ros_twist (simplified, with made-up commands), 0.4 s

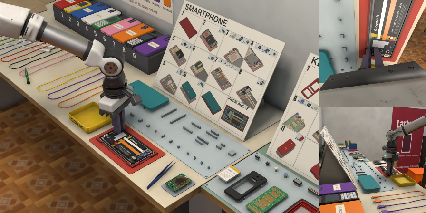R 719 -39 25, 1 1 -100, -100 -9 -1, 11. Camera -232 -897 949, 67 49 -56, 57 -82 -5

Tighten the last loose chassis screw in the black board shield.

twist: {linear: {x: -0.001, y: 0.001, z: -0.001}, angular: {x: 0.01, y: -0.01, z: 0.13}}
gripper: {position: 0.011}
